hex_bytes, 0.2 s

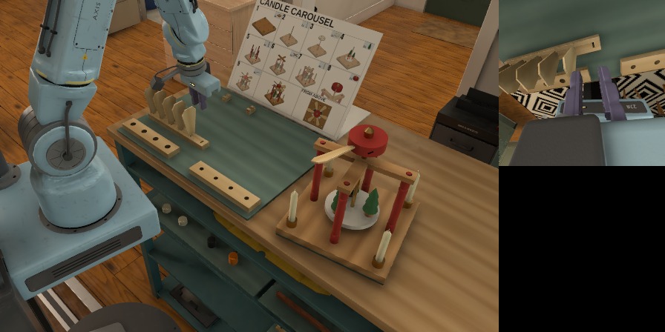R -127 569 913, 4 100 7, 70 2 -71, 19. Base. Camera 710, 1 65 76, 100 -1 0

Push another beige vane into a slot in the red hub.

79C6FC8527B375E78FBC6800800800
